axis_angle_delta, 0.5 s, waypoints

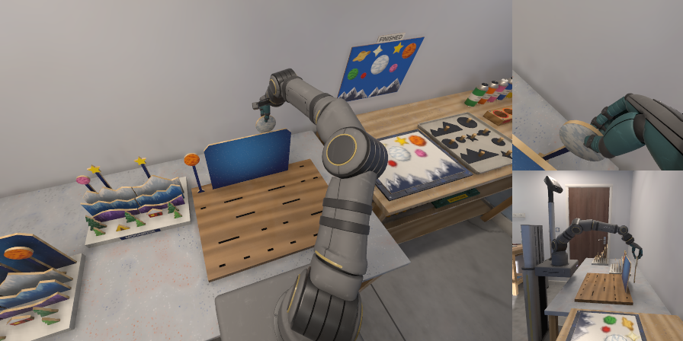R 657 -110 255, 1 0 -100, 100 -5 1, 2, tips 13 33 104, 18 46 105, 3 47 105. Base. Head -18 49. Camera 14 134 760, 62 -20 -75, -31 -95 0

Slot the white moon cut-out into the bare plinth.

position: 1.5 19.8 -1.4; rotation: 0.98 -0.10 0.18 0.2; gripper: 0.0; thumb: 0.1 1.0 -0.4; index: -0.1 -0.8 -0.3; middle: 0.0 -0.4 -0.2
base: 0.0 0.0 0.0
